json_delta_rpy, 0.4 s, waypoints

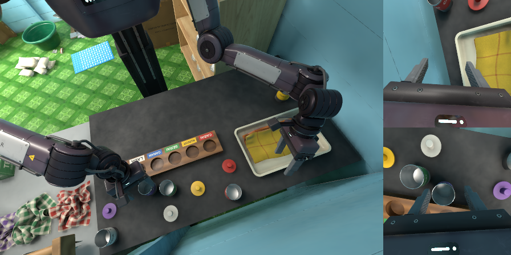R 518 -169 91, 27 5 -96, 17 -99 0, 68. L 632 289 144, 35 -29 -89, -82 37 -44, 75. Base. Camera 654 14 693, -41 10 -91, 40 91 -8

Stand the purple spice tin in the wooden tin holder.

{"right": {"position": {"x": -7.1, "y": 7.2, "z": -0.7}, "rotation": {"roll": 0.0, "pitch": 0.1, "yaw": 2.0}}, "left": {"position": {"x": -0.1, "y": -0.2, "z": -0.1}}}
